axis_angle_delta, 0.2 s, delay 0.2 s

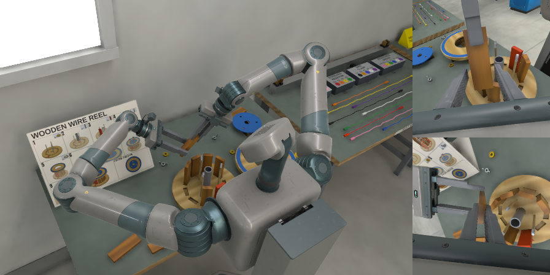R 482 -26 1119, 24 43 -87, -43 -75 -50, 14. L 504 10 1063, -44 -75 -50, -86 50 1, 58. Base. Camera -363 559 2115, 57 -43 -69, -54 -84 8

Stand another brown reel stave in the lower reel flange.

right position: -2.4 1.1 2.7; rotation: -0.86 0.28 0.41 11.1; gripper: 0.0
left position: 1.7 5.5 1.9
base: 0.0 0.0 0.0
